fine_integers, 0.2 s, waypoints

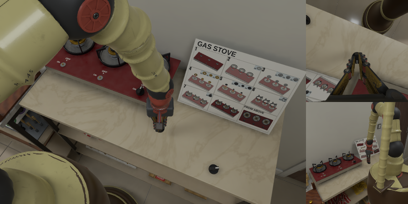R 469 -199 948, 0 -1 -100, -38 93 -1, 11. Base. Camera 111 -328 1790, 46 20 -87, 38 -92 -1
46891,-19896,94824,6061,-30809,218,1076,0,0,0

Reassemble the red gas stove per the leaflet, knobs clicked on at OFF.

50349,-10486,96740,4299,-31095,99,0,62,1,11
